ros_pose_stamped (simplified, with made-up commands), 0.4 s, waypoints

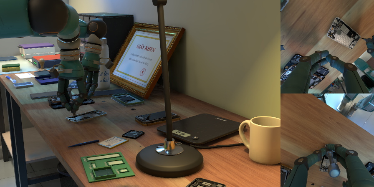R 498 -112 60, 0 0 -100, -54 84 0, 3, tips 0 -10 144, 12 8 146, -12 12 145. L 581 20 57, -28 -12 -95, -70 -65 29, 0, tips 0 4 145, 12 -4 146, -12 -5 146. Base. Camera 172 -1256 391, 43 87 -25, 90 -45 -2
right_pose: {position: {x: 0.4977, y: -0.1120, z: 0.0605}, orientation: {x: -0.283, y: 0.959, z: -0.002, w: 0.000}}
right_gripper: {position: 0.0030}
right_thumb: {thumb_x: 0.0000, thumb_y: -0.0100, thumb_z: 0.1443}
right_index: {index_x: 0.0115, index_y: 0.0081, index_z: 0.1461}
right_middle: {middle_x: -0.0115, middle_y: 0.0122, middle_z: 0.1454}
left_pose: {position: {x: 0.5811, y: 0.0202, z: 0.0567}, orientation: {x: 0.903, y: -0.399, z: -0.106, w: 0.115}}
left_gripper: {position: 0.0000}
left_thumb: {thumb_x: 0.0000, thumb_y: 0.0043, thumb_z: 0.1446}
left_index: {index_x: 0.0115, index_y: -0.0039, index_z: 0.1462}
left_middle: {middle_x: -0.0115, middle_y: -0.0051, middle_z: 0.1459}
base: {forward: 0.0000, left: 0.0000, turn_left: 0.000}

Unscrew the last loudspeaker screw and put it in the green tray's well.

right_pose: {position: {x: 0.4991, y: -0.1132, z: 0.0584}, orientation: {x: -0.487, y: 0.873, z: -0.002, w: 0.001}}
right_gripper: {position: 0.0000}
right_thumb: {thumb_x: 0.0000, thumb_y: 0.0090, thumb_z: 0.1342}
right_index: {index_x: 0.0115, index_y: -0.0013, index_z: 0.1416}
right_middle: {middle_x: -0.0115, middle_y: -0.0089, middle_z: 0.1354}
left_pose: {position: {x: 0.5813, y: 0.0201, z: 0.0564}, orientation: {x: 0.903, y: -0.399, z: -0.106, w: 0.115}}
left_thumb: {thumb_x: 0.0000, thumb_y: 0.0027, thumb_z: 0.1440}
left_index: {index_x: 0.0115, index_y: -0.0026, index_z: 0.1455}
left_middle: {middle_x: -0.0115, middle_y: -0.0041, middle_z: 0.1455}
base: {forward: 0.0002, left: 0.0000, turn_left: 0.000}
